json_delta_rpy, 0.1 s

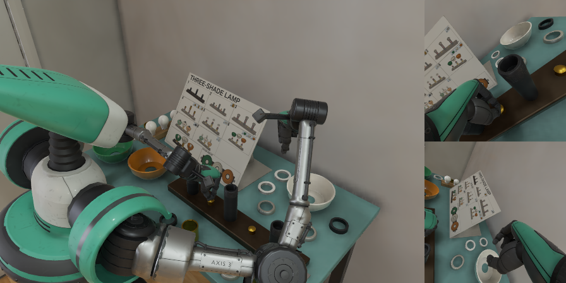R 539 -232 272, 10 10 -99, 70 70 14, 15, tips 15 26 124, 15 68 126, 7 44 74, -10 40 66, -21 39 59. L 414 -74 57, 1 0 -100, -100 0 -1, 0, tips 14 -41 124, 17 -51 126, 7 -44 69, -9 -40 61, -21 -40 55. Base. Camera -140 -652 823, 57 59 -57, 71 -70 -1

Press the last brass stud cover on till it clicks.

{"right": {"grip": 0.16}, "left": {"position": {"x": 0.0, "y": -0.1, "z": -0.7}, "ring": {"ring_x": 0.0, "ring_y": -0.1, "ring_z": 1.2}, "little": {"little_x": -0.6, "little_y": -0.3, "little_z": 1.2}}}
